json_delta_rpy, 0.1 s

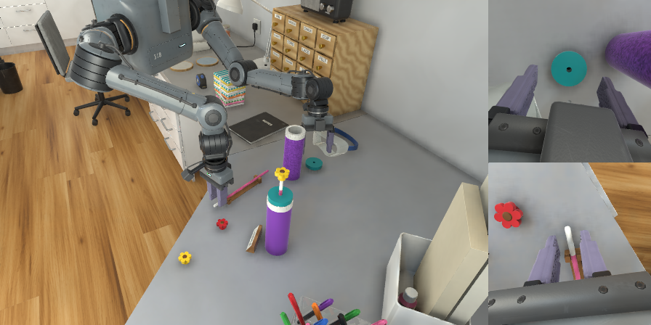R 527 -328 870, 0 0 -100, -98 22 0, 30. L 688 26 901, 15 -21 -97, -81 -59 0, 84. Base. Camera 996 -902 1567, -43 67 -61, 84 54 -1

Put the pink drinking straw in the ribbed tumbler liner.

{"right": {"position": {"x": 0.0, "y": -0.1, "z": -5.7}}}
